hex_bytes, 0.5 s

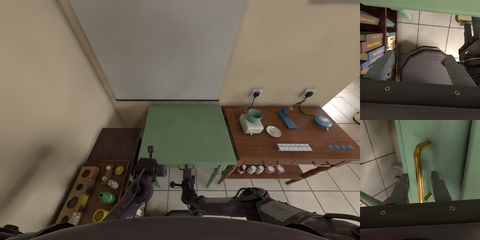R 43 870 304, 0 57 82, 0 -82 57, 36. L -121 680 220, 0 98 22, 100 0 0, 85. Base. Head 0 50. Camera 1562, 0 76 64, 100 0 0

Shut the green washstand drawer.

7FF7B7551800800800ACB800800800800800800392800800800800800
